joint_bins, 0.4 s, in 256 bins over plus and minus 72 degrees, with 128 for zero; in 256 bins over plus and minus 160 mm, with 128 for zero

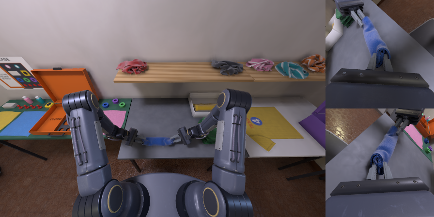R joints 1 58 -17 109 69 51 152, 408 -71 41, -2 80 -60, 71 43 55, 18. L joints 8 55 -21 108 64 56 150, 403 138 41, 2 -80 -60, -73 39 -56, 19. Torso joints 521. Base. Head 0 48. Camera 52 0 773, 67 0 -74, 0 -100 0

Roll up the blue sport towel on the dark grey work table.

127 128 127 128 129 128 135 39 126 128 127 128 129 128 137 39 128 128 128 128 128 128
